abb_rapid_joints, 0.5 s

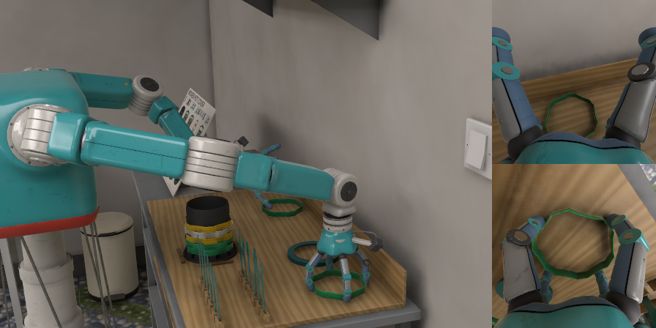R joints 70 50 -84 51 -82 69 24, 577 -412 845, 1 0 -100, -98 19 -1, 105, tips 0 -60 124, 63 0 123, 0 58 123, -62 0 123. L joints 77 33 -106 84 -31 -49 -92, 639 67 935, 90 -42 -14, -21 -69 70, 126, tips 0 94 109, 94 0 110, 0 -94 109, -94 0 110. Torso joints 474. Base. Camera -1 -1533 1492, 31 91 -29, 94 -34 -4
T_ROB_R: MoveAbsJ [70.0,50.3,-84.3,50.6,-82.5,69.4,23.7], vmax, fine, tool0;
T_ROB_R: g_MoveTo 105.0;
T_ROB_R: Set_thumb [0.0,-60.1,124.1];
T_ROB_R: Set_index [63.0,0.0,122.9];
T_ROB_R: Set_middle [0.0,58.3,123.2];
T_ROB_R: Set_ring [-61.6,0.0,122.8];
T_ROB_L: MoveAbsJ [76.8,33.3,-106.5,84.0,-30.5,-49.5,-92.0], vmax, fine, tool0;
T_ROB_L: g_MoveTo 126.1;
T_ROB_L: Set_thumb [0.0,93.7,108.8];
T_ROB_L: Set_index [94.0,0.0,109.8];
T_ROB_L: Set_middle [0.0,-94.4,109.1];
T_ROB_L: Set_ring [-94.3,0.0,109.5];
Set_torso [474.3];
Set_base [0.0,0.0,0.0];

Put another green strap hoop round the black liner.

T_ROB_R: MoveAbsJ [74.8,56.6,-84.6,67.7,-84.0,72.6,32.3], vmax, fine, tool0;
T_ROB_R: g_MoveTo 90.1;
T_ROB_R: Set_thumb [0.0,-59.1,124.3];
T_ROB_R: Set_index [52.8,0.0,124.2];
T_ROB_R: Set_middle [0.0,52.7,123.8];
T_ROB_R: Set_ring [-51.3,0.0,124.0];
T_ROB_L: Set_thumb [0.0,93.8,108.7];
T_ROB_L: Set_index [93.4,0.0,109.9];
T_ROB_L: Set_middle [0.0,-94.8,108.9];
T_ROB_L: Set_ring [-94.6,0.0,109.3];
